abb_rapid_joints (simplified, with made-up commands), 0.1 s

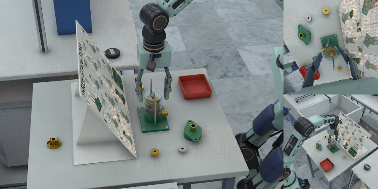R joints -7 34 21 90 -14 59 -71, 525 204 110, 0 0 -100, 97 23 0, 73. Torso joints 367. Base. Camera 462 1404 1059, 7 -78 -62, -100 -8 0
MoveAbsJ [-7.2,34.0,21.5,89.8,-13.9,59.0,-70.8], v10, fine, tool0;
g_MoveTo 72.5;
Set_torso [367.3];
Set_base [0.0,0.0,0.0];

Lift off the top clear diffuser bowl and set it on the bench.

MoveAbsJ [-7.2,33.9,21.5,89.7,-13.8,59.2,-70.8], v10, fine, tool0;
g_MoveTo 44.5;
